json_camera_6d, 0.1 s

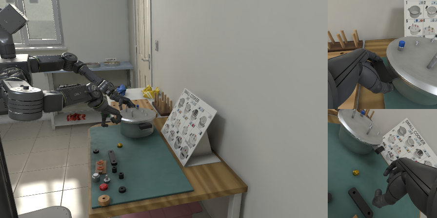R -233 76 1194, 0 94 34, 80 -21 56, 23, tips 13 14 91, 14 64 91, 5 37 63, -8 34 56, -17 33 50. L -216 13 1578, 27 92 -30, -90 13 -41, 60, tips 12 -10 104, 17 -83 105, 3 -83 105, -10 -80 102, -23 -79 90. Base. Camera 624, 0 -94 -33
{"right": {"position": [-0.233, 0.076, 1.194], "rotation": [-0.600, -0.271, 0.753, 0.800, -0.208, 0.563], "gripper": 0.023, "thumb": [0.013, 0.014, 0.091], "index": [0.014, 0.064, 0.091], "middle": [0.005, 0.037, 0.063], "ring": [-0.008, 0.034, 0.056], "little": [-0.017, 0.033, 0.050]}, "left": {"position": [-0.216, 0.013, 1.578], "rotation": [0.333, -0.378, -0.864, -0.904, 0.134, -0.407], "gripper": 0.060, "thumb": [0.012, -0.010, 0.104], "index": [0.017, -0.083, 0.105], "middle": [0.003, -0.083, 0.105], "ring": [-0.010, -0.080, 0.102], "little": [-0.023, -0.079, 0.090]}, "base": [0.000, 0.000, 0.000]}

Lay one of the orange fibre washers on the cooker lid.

{"right": {"position": [-0.247, 0.118, 1.144], "rotation": [-0.560, -0.277, 0.781, 0.828, -0.184, 0.529], "gripper": 0.023, "thumb": [0.013, 0.014, 0.091], "index": [0.014, 0.064, 0.092], "middle": [0.005, 0.036, 0.063], "ring": [-0.008, 0.034, 0.056], "little": [-0.017, 0.033, 0.050]}, "left": {"position": [-0.216, 0.013, 1.578], "rotation": [0.331, -0.378, -0.865, -0.904, 0.135, -0.405], "gripper": 0.046, "thumb": [0.012, -0.014, 0.104], "index": [0.017, -0.079, 0.106], "middle": [0.003, -0.084, 0.105], "ring": [-0.011, -0.079, 0.102], "little": [-0.023, -0.079, 0.090]}, "base": [0.000, 0.000, 0.000]}
